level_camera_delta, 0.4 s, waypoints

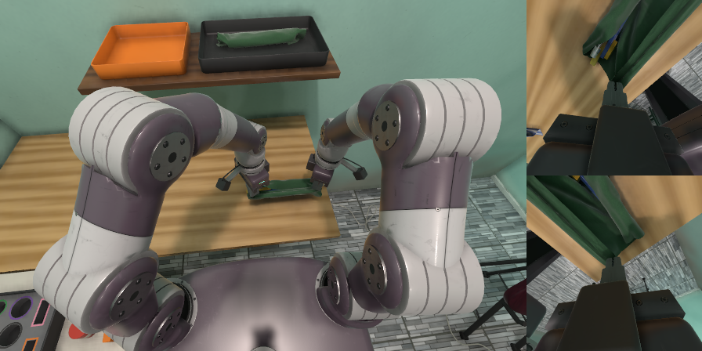R 164 596 365, -1 100 0, 38 0 92, 2. L -30 583 337, 1 100 0, 56 -1 -83, 2. Base. Head -6 56. Camera 1456, 0 83 56, 100 0 0

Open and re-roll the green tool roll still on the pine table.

R505512469500474499498 L501514464500525501498 B500500500 E501500
